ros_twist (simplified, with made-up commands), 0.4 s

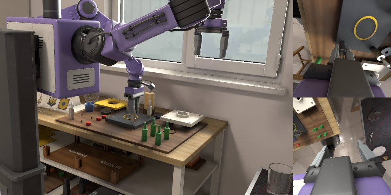R 449 -400 419, 0 0 -100, 0 -100 0, 94. L 475 -4 99, 0 0 -100, 99 15 0, 24. Base. Camera -537 -947 515, 74 63 -24, 66 -75 4

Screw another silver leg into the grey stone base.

right_twist: {linear: {x: 0.000, y: 0.000, z: 0.000}, angular: {x: 0.00, y: 0.00, z: 0.00}}
right_gripper: {position: 0.094}
left_twist: {linear: {x: -0.007, y: 0.004, z: 0.002}, angular: {x: 0.00, y: 0.00, z: 0.00}}
left_gripper: {position: 0.001}
cmd_vel: {linear: {x: 0.000, y: 0.000}, angular: {z: 0.002}}
